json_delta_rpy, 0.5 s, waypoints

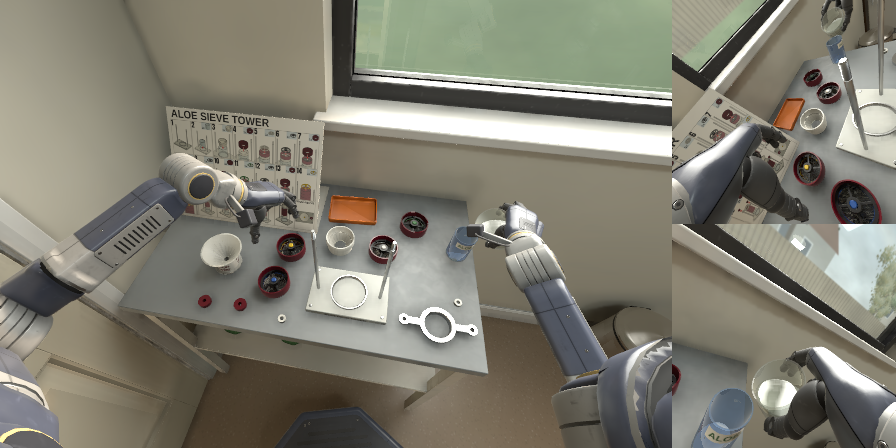R 508 -431 113, 44 -11 -89, 72 -55 42, 69, tips 15 6 125, 24 89 126, 6 90 125, -10 43 56, -22 42 51. L 536 94 153, 0 -1 -100, -64 77 0, 92, tips 15 7 124, 24 -100 125, 6 -100 125, -10 -41 66, -21 -39 59. Base. Head -5 52. Camera 109 -8 684, 62 -5 -79, -9 -100 0

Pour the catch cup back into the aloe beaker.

{"right": {"position": {"x": -0.3, "y": 1.9, "z": 2.9}, "rotation": {"roll": -8.0, "pitch": 0.7, "yaw": 0.0}, "grip": 0.56, "thumb": {"thumb_x": 0.9, "thumb_y": 27.0, "thumb_z": -3.0}, "index": {"index_x": -1.1, "index_y": -13.3, "index_z": -0.2}, "middle": {"middle_x": -0.1, "middle_y": -13.6, "middle_z": -1.8}, "ring": {"ring_x": -0.4, "ring_y": -0.6, "ring_z": 0.3}, "little": {"little_x": 0.4, "little_y": 0.0, "little_z": -0.1}}, "left": {"position": {"x": -0.1, "y": 0.0, "z": 0.1}, "rotation": {"roll": -0.1, "pitch": 0.0, "yaw": 0.0}, "thumb": {"thumb_x": 0.1, "thumb_y": -0.1, "thumb_z": 0.0}, "index": {"index_x": -0.1, "index_y": -0.7, "index_z": 0.0}, "middle": {"middle_x": 0.0, "middle_y": -0.2, "middle_z": 0.0}, "ring": {"ring_x": 0.0, "ring_y": 0.0, "ring_z": 0.2}, "little": {"little_x": -0.2, "little_y": 0.0, "little_z": -0.7}}, "base": {"forward": -0.1, "left": 0.1, "turn_left": 0.0}}
